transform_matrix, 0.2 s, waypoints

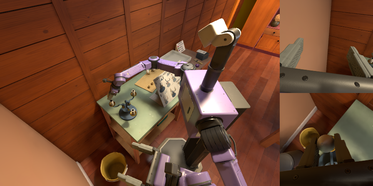R 657 -202 239, 52 4 -85, 8 -100 0, 34. L 433 363 546, 94 -34 -7, -35 -93 -13, 94. Base. Camera 380 496 1001, 3 -69 -72, -100 -1 -4
right matrix: 0.852 0.078 0.518 0.657 0.066 -0.997 0.040 -0.202 0.520 0.000 -0.854 0.239; gripper: 0.034
left matrix: 0.020 -0.350 0.937 0.433 -0.148 -0.927 -0.344 0.363 0.989 -0.132 -0.070 0.546; gripper: 0.094
base: 0.000 0.000 0.000

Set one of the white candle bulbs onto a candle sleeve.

right matrix: 0.852 0.077 0.518 0.657 0.065 -0.997 0.040 -0.204 0.520 0.000 -0.854 0.235; gripper: 0.030
